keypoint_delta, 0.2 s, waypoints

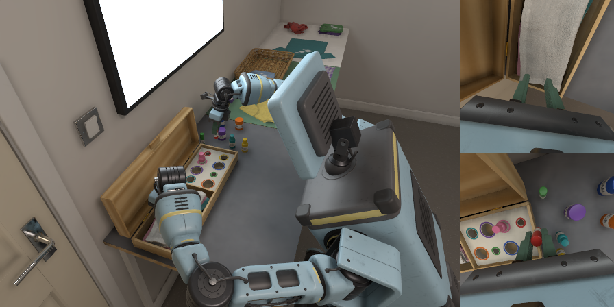R -76 771 1080, -19 98 6, 35 1 94, 18. L -217 783 607, -23 97 9, 91 24 -33, 31. Base. Camera 899, -1 64 77, 100 2 0

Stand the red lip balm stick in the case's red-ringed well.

R476505476502500504498500495 L500500500 B500500500
